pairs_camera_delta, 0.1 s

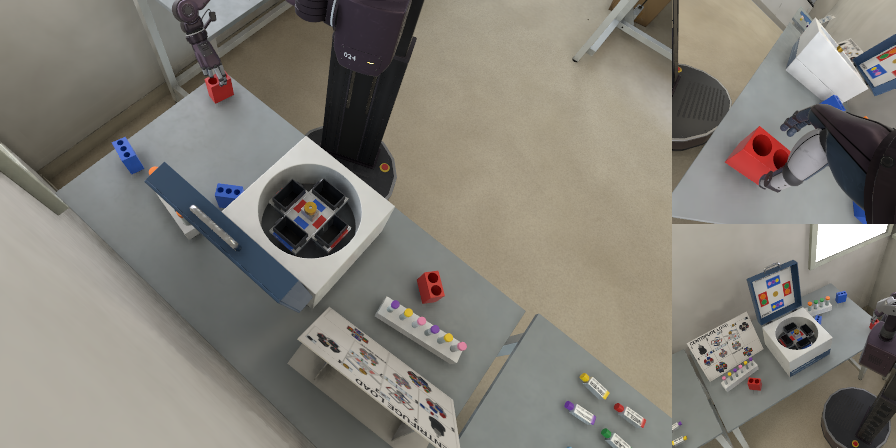R -389 -486 1346, -10 39 92, 59 76 -26, 64, tips 13 1 105, 20 78 106, 6 78 105, -8 34 55, -18 33 50. Base. Camera 1932, 10 -38 -92

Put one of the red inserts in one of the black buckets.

position x=+0 y=+2 z=+3 grip=-2 thumb thumb_x=+0 thumb_y=+3 thumb_z=+0 index index_x=+0 index_y=-2 index_z=+0 middle middle_x=+0 middle_y=-2 middle_z=+0 ring ring_x=+0 ring_y=+0 ring_z=+0 little little_x=+0 little_y=+0 little_z=-1 | base forward=+0 left=+0 turn_left=+0.0
